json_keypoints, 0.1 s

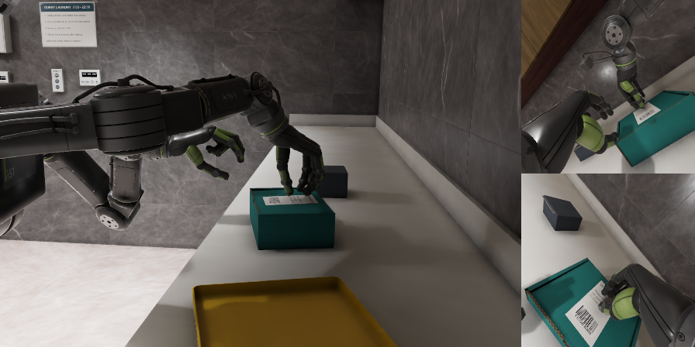R 626 24 92, 3 8 -100, 94 35 5, 14, tips 14 31 126, 21 57 125, 4 62 128, -12 58 122, -28 60 109. L 496 95 124, 76 -5 -65, -65 5 -76, 33, tips 15 -23 124, 24 -71 125, 6 -71 125, -10 -40 66, -21 -39 60. Base. Camera 472 -983 319, 8 98 -19, 100 -8 1
{"right": {"points": [622.8, 15.0, 211.3, 610.3, 18.6, 90.8, 641.7, 30.3, 92.6], "thumb": [14.3, 31.4, 125.6], "index": [21.0, 57.5, 125.0], "middle": [3.6, 62.4, 127.6], "ring": [-12.2, 58.0, 121.8], "little": [-27.5, 60.3, 109.1]}, "left": {"points": [405.3, 100.7, 202.2, 479.0, 96.4, 103.9, 513.3, 93.6, 144.1], "thumb": [15.1, -23.2, 124.0], "index": [23.5, -71.0, 124.9], "middle": [6.1, -71.1, 124.9], "ring": [-9.8, -39.9, 66.2], "little": [-21.5, -38.7, 59.5]}, "base": [0.0, 0.0, 0.000]}

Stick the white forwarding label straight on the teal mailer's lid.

{"right": {"points": [610.8, 14.4, 201.3, 600.7, 19.1, 81.0, 626.5, 28.8, 82.4], "thumb": [15.4, 35.0, 124.0], "index": [21.1, 57.6, 125.0], "middle": [3.7, 58.1, 124.8], "ring": [-12.1, 57.9, 121.8], "little": [-27.5, 60.8, 109.1]}, "left": {"points": [409.6, 146.6, 228.3, 463.8, 139.2, 115.8, 515.7, 133.7, 163.3], "thumb": [15.1, -12.2, 124.0], "index": [23.5, -81.0, 124.9], "middle": [6.1, -81.1, 124.9], "ring": [-9.9, -39.9, 66.1], "little": [-21.0, -39.1, 59.3]}, "base": [-0.1, 0.1, 0.000]}
